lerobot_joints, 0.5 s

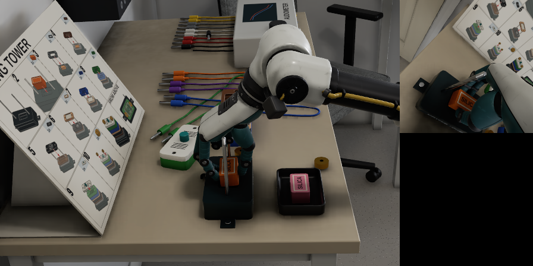R joints 26 4 83 -4 -75 4, 570 -284 907, -7 -8 -99, 99 -12 -6, 25, tips 14 27 124, 24 67 125, 6 68 125, -10 43 56, -22 41 51. Torso joints 424. Base. Camera 599 524 1441, 1 -87 -50, -100 3 -8
{"j1.pos": 26.2, "j2.pos": 3.8, "j3.pos": 82.7, "j4.pos": -4.1, "j5.pos": -75.3, "j6.pos": 4.1, "grip.pos": 26, "thumb_x.pos": 14.4, "thumb_y.pos": 27.1, "thumb_z.pos": 124.0, "index_x.pos": 23.6, "index_y.pos": 66.9, "index_z.pos": 125.2, "middle_x.pos": 5.9, "middle_y.pos": 67.5, "middle_z.pos": 124.7, "ring_x.pos": -10.0, "ring_y.pos": 43.1, "ring_z.pos": 55.8, "little_x.pos": -21.7, "little_y.pos": 41.4, "little_z.pos": 51.3, "t1.pos": 424.2, "forward.pos": 0.0, "left.pos": 0.0, "turn_left.pos": 0.0}

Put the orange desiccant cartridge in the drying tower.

{"j1.pos": 26.6, "j2.pos": 3.5, "j3.pos": 83.0, "j4.pos": -4.8, "j5.pos": -76.2, "j6.pos": 5.1, "grip.pos": 11, "thumb_x.pos": 15.5, "thumb_y.pos": 42.0, "thumb_z.pos": 120.1, "index_x.pos": 22.6, "index_y.pos": 58.6, "index_z.pos": 123.1, "middle_x.pos": 6.3, "middle_y.pos": 60.5, "middle_z.pos": 122.7, "ring_x.pos": -10.2, "ring_y.pos": 43.4, "ring_z.pos": 55.5, "little_x.pos": -21.3, "little_y.pos": 41.4, "little_z.pos": 51.3, "t1.pos": 424.2, "forward.pos": 0.0, "left.pos": 0.1, "turn_left.pos": 0.0}
